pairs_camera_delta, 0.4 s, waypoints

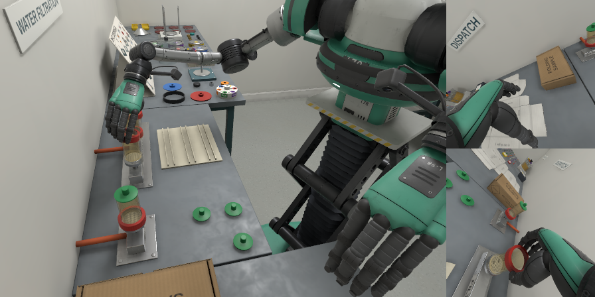R -257 -43 754, -29 85 44, 6 48 -88, 54, tips 14 12 125, 21 81 125, 4 81 126, -12 75 122, -27 78 109. L 180 120 348, -4 80 59, 82 -31 48, 96, tips 15 12 123, 21 -106 124, 4 -106 125, -13 -107 122, -28 -104 102. Camera 585, 3 -80 -60

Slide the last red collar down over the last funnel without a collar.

R: position x=-2 y=+7 z=+4 rotation rx=+8.0 ry=+5.3 rz=-5.8 grip=-15 thumb thumb_x=+0 thumb_y=+9 thumb_z=+0 index index_x=+0 index_y=-4 index_z=-1 middle middle_x=+0 middle_y=-3 middle_z=-1 ring ring_x=+0 ring_y=+0 ring_z=+0 little little_x=+0 little_y=+1 little_z=+0 | L: position x=+0 y=+0 z=+0
